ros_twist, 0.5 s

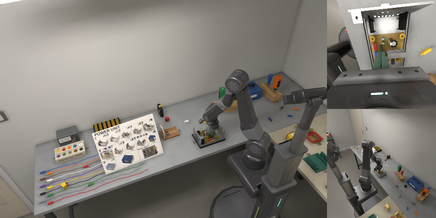R 375 144 71, 1 1 -100, 100 0 1, 0. Base. Camera -724 793 1470, 71 -20 -67, -34 -94 -8

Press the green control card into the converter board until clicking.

twist: {linear: {x: 0.000, y: 0.001, z: -0.012}, angular: {x: 0.00, y: 0.00, z: 0.00}}
gripper: {position: 0.000}
cmd_vel: {linear: {x: 0.000, y: 0.000}, angular: {z: 0.000}}
